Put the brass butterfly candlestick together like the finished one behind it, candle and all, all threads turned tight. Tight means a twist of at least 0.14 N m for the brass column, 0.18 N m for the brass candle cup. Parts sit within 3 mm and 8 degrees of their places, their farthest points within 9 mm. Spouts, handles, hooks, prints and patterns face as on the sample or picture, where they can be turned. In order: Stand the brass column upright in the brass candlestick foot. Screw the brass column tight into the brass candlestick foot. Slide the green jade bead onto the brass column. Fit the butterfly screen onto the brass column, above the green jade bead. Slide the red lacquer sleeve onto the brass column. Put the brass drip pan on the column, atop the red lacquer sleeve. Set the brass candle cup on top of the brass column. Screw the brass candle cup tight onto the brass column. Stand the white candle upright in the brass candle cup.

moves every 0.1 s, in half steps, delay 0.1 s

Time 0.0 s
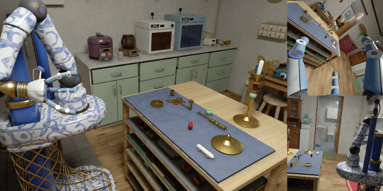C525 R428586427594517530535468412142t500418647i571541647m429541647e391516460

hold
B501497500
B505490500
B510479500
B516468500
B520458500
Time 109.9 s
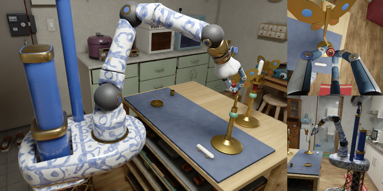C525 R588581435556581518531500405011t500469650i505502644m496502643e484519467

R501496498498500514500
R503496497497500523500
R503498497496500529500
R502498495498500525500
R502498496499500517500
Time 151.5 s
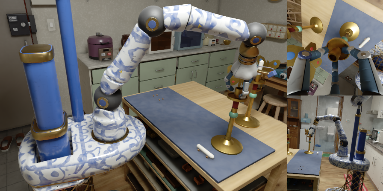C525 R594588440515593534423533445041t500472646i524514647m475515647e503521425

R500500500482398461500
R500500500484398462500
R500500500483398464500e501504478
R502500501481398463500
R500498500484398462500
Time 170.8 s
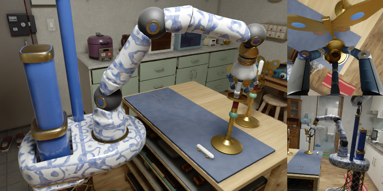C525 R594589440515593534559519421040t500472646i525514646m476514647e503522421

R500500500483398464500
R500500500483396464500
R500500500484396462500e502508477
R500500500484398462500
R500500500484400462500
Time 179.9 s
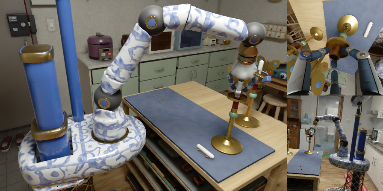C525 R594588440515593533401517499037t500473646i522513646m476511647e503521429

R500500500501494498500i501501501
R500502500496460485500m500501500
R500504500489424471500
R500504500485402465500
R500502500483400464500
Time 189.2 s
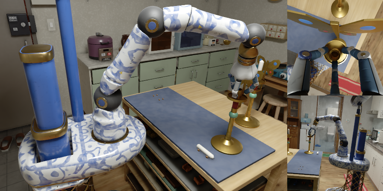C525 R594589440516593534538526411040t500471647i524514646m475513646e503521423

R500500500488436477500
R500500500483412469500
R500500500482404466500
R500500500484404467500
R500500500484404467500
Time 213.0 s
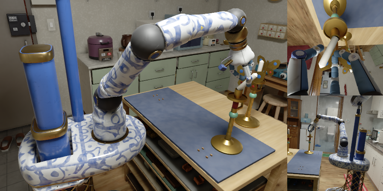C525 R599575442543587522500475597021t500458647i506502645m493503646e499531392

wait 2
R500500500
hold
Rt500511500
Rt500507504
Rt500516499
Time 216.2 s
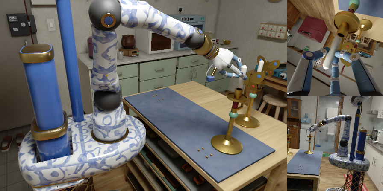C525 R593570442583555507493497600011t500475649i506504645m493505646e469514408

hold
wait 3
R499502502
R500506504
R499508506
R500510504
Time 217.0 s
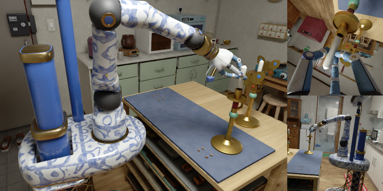C525 R593570443583555508493497600011t500475649i506504645m493505646e469514408

R499512502
R500512500
R500512500
R500510500
R500512500
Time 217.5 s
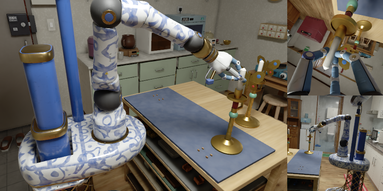C525 R593573443583555508493497600011t500475649i506504645m493504646e469513412

R500514500
R500514500
R500516500
R501516498
R500496500
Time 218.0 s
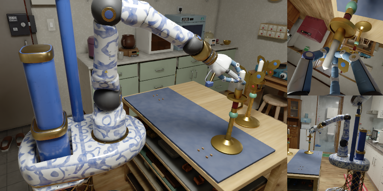C525 R593576443583555508493498600011t500475649i505504645m493504646e469512416

hold
hold
hold
hold
hold
R500498500
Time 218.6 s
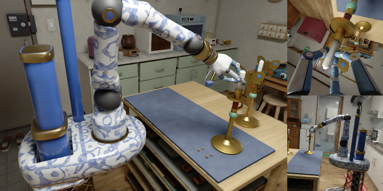C525 R593575443583555508493497600011t500474649i506503645m493504646e469512414

R500500500
R498504499
R498508499
R500512500
R500516500
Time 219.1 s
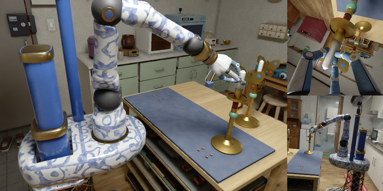C525 R593576443583555508493497600011t500474649i505503644m493504646e469512415

R500518500
R498518499
R500518500
R500516500
hold
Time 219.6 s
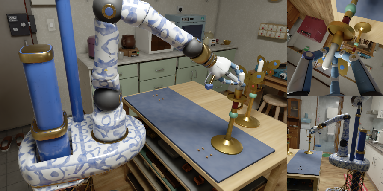C525 R593578443583555507492498600011t500474649i504503644m492504646e469511421

R501514498
hold
hold
R500508500
R500502500
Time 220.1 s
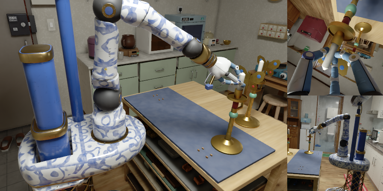C525 R593578443584554507492498600011t500475649i504504644m492504646e469511422

R500500500
R500498500
hold
hold
hold
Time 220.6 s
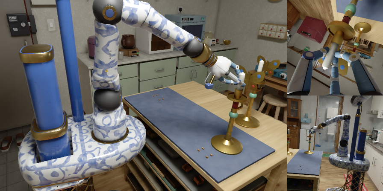C525 R593578443583555507493498600011t500474649i505504645m492504646e469512418

Rt500488499i506504500m494504500
Rt500491498
Rt500492497i506504500m493504500
Rt500489498i506504499m494504499
Rt500496500i508504501m493504500
Rt500500501i510505502m492505501
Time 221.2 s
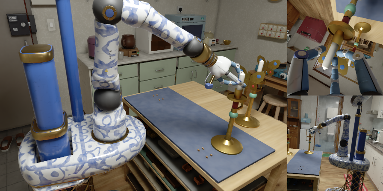C525 R593578443583555508493497600030t500462647i512508644m486508645e469511418

Rt500505501i510505503m492505502
Rt500504500
hold
Rt500501499
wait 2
R488492501t500499500i508505500m493504500
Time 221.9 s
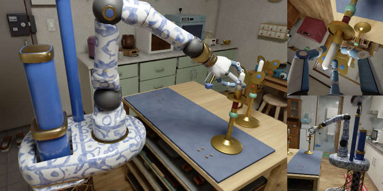C525 R593578443583555508493497600042t500466647i522513646m477513647e469511418

R473484501t500496500i510506500m490506500
R452468499i509505500
R434454497e448530405
R420442493e439540401
R414440492e439546410
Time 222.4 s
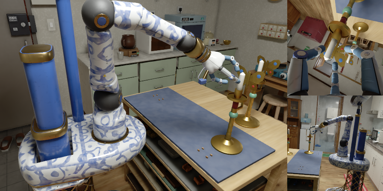C525 R584571443583555507493497600059t500462647i532519647m468519647e462515404

R423446492e448544429
R438456492
R456470496
R472482499
R487492501
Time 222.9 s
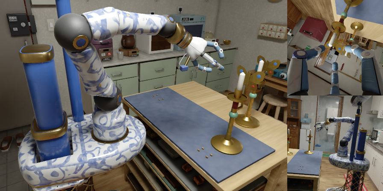C525 R566559440583555507493497600060t500462647i533519647m467519647e450525387

hold
hold
hold
hold
hold
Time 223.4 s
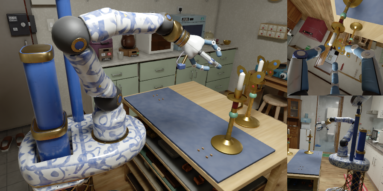C525 R564558441583555508493497600060t500462647i533519647m467519647e449526386

hold
hold
hold
hold
hold
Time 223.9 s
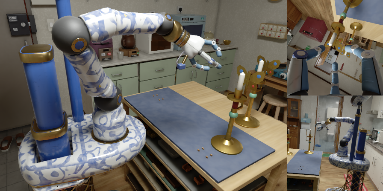C525 R564558441583555508493497600060t500462647i533519647m467519647e449526386

done
